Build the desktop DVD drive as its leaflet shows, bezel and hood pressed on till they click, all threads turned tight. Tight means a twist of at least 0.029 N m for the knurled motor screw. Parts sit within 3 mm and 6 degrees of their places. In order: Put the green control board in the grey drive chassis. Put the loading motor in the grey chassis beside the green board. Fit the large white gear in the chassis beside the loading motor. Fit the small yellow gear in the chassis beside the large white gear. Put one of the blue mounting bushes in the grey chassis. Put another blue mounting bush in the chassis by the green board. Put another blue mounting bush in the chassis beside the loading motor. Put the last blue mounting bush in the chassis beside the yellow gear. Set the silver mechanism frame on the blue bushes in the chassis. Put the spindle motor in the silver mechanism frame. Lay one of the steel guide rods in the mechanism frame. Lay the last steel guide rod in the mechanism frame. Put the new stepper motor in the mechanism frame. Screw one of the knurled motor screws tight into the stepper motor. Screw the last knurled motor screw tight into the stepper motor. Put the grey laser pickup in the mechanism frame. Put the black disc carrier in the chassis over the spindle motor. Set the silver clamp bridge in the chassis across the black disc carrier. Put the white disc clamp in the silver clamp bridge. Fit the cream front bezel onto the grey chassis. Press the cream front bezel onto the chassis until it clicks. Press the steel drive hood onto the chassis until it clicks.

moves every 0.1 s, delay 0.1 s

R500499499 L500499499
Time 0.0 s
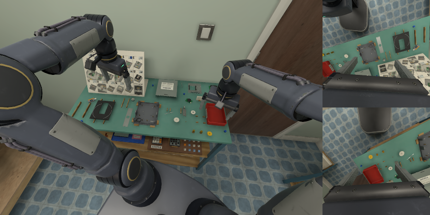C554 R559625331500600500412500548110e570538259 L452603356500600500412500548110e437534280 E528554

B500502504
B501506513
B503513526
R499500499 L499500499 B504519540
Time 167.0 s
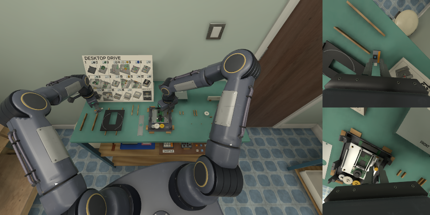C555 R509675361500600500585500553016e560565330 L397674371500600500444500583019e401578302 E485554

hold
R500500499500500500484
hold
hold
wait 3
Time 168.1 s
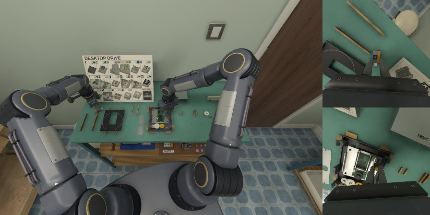C555 R509675361500600500597500523010e558563329 L397674371500600500444500583019e401578302 E485554

R500499500500558500500
R501499500500559500500
R501499500500558500500
R501499499500559500500
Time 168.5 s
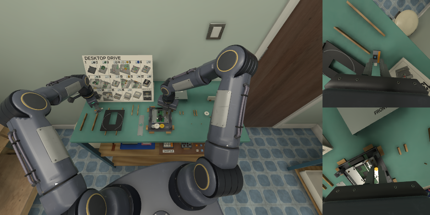C555 R509675361499600500588500453010e553560328 L397674371500600500444500583019e401578302 E485554

R501499499500558499500
R501499499500559499500
R501499499500559499500
R501499499500558500500
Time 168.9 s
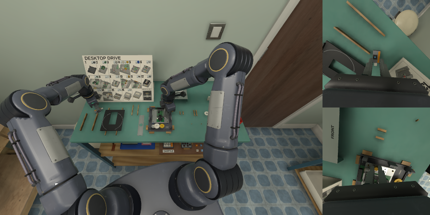C555 R509675361500600500524500403010e546556326 L397674371500600500444500583019e401578302 E485554

R501499499500558500500
R501499499500559500500
R501499499499560500500
R501499499499559500500
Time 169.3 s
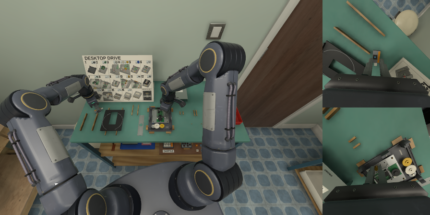C555 R509675361499600500435500424010e536553322 L397674371500600500444500583019e401578302 E485554

R501499499500557500500e475497493
R501499499500558499500
R501499499500558499500
R501498500500559500500
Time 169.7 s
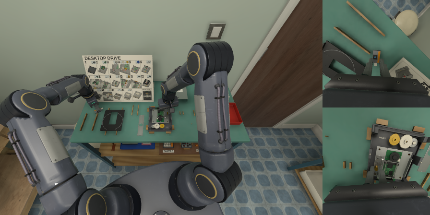C555 R509675361500600500401500486010e529552320 L397674371500600500444500583019e401578302 E485554

R501499500500559500500
R500499499500557500500
R500499499500559500500
R501499499500558500500
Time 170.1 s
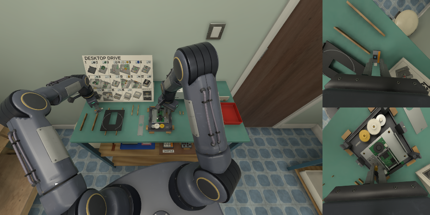C555 R509675361500600500424500565010e519552317 L397674371500600500444500583019e401578302 E485554

R501499499500559500500
R500499499500558500500
R500499499500558500500
R501499499500559500500
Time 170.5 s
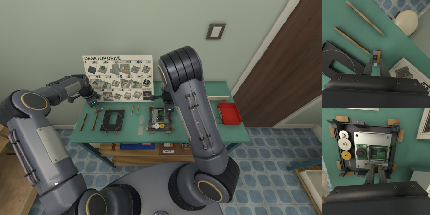C555 R509675361500600500507500600010e507554313 L397674371500600500444500583019e401578302 E485554

R501499499500559500500
R501499499501558500500
R500499500501559500500
R500499500500558500500
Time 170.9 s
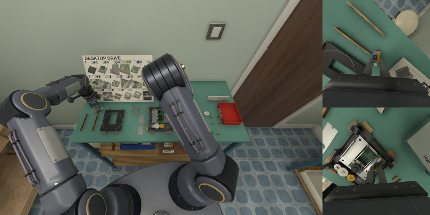C555 R509675361500600500579500562010e497558309 L397674371500600500444500583019e401578302 E485554

R501499500500546500500
R501499500500524500500
hold
hold
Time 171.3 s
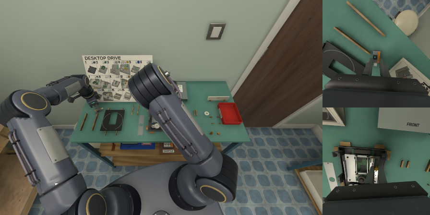C555 R509675361500600499599500514010e492561308 L397674371500600500444500583019e401578302 E485554

R501499500501500500500
hold
hold
R501499500500500501510
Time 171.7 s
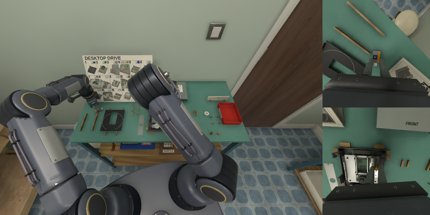C555 R509675361500600500599500513010e492561308 L397674371500600500444500583019e401578302 E485554

R501499500500500501505
hold
hold
hold
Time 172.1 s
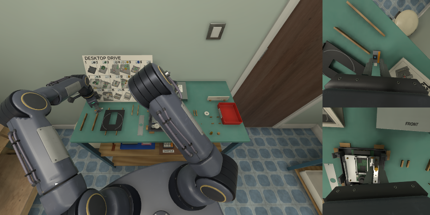C555 R509675362500600500599500513015e493561308 L397674371500600500444500583019e401578302 E485554

hold
R501498499500487500500
R501495499501465500500
R501494499501449500500
R501496498500442500500
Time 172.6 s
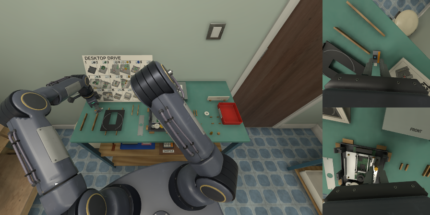C555 R509673361500600500590500543015e498557309 L397674371500600500444500583019e401578302 E485554

R500499499500441500500
R500500500501442500500
R500499500501442500500
R501499499500442499500
